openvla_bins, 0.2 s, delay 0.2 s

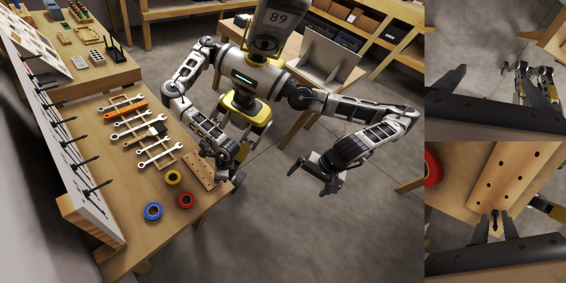R 22 151 800, -15 59 79, 9 -79 61, 26. L 323 142 653, -16 59 79, -81 -54 24, 110. Base. Camera 760, 16 -59 -79

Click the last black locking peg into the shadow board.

128 128 128 128 128 128 0 128 128 128 128 128 128 255 128 128 128
